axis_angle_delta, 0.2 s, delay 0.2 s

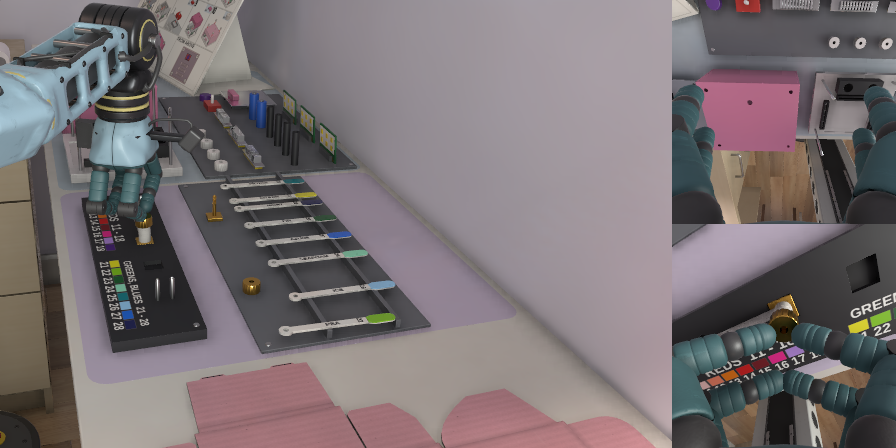R 350 -215 815, 0 0 -100, -43 -90 0, 9, tips 19 -12 109, 19 13 109, -19 5 108, -19 -7 108. L 498 247 1023, 0 0 -100, 0 -100 0, 112, tips 19 66 131, 19 -66 131, -19 -66 131, -19 66 131. Base. Camera 243 -1046 1216, 38 82 -43, 92 -38 8

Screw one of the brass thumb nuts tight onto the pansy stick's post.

right position: -0.1 -1.0 -0.1; rotation: 0.00 0.00 1.00 29.8; gripper: 1.5; thumb: 0.0 -0.4 0.0; index: 0.0 0.4 0.0; middle: 0.0 0.4 0.0; ring: 0.0 -0.4 0.0
left position: 0.0 0.0 0.0
base: 0.0 0.0 0.0
